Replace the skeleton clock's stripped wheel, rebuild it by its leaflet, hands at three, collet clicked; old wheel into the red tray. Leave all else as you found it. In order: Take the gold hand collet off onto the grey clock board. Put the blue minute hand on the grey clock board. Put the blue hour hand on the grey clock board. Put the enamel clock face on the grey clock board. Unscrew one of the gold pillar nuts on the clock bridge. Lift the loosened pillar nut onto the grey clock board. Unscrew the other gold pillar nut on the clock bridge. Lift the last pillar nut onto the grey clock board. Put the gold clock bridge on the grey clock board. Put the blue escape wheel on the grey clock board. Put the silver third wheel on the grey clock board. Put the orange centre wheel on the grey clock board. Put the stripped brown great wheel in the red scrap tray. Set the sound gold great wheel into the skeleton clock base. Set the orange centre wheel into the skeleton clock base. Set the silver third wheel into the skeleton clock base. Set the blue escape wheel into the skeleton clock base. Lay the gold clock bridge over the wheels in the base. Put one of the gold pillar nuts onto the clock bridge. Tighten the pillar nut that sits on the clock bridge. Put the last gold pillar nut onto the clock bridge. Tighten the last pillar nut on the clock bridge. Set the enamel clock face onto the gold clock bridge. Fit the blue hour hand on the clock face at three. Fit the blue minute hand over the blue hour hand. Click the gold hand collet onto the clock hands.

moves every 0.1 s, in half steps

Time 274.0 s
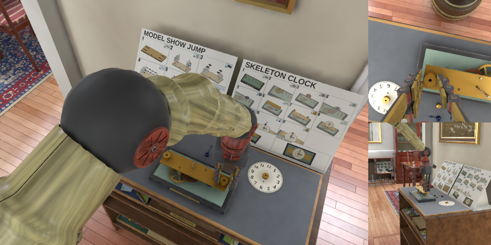C550 R535691357500600500401500512034e484551297

R497498500500380500500
R499498499500380500500
R499496499500380500500
R499496499499380499500
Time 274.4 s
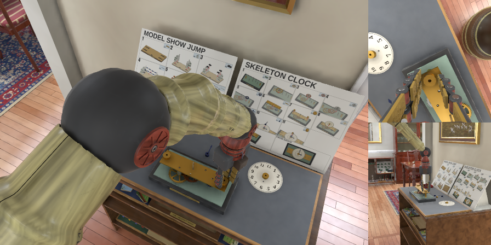C550 R535691357500600500429500430034e484551298

R499496499499380499500
R497496497500380500500
R499496499500380500500
R500496497500380500500
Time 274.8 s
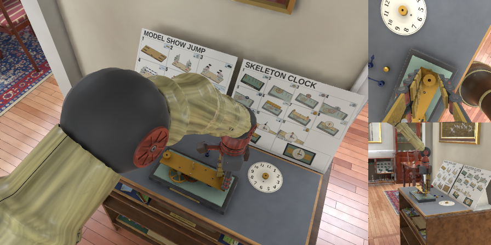C550 R535691357500600500511500401034e484551297

R499498499499380499500
R499498499499380499500
R499496499499380499500
R499496499500382500500
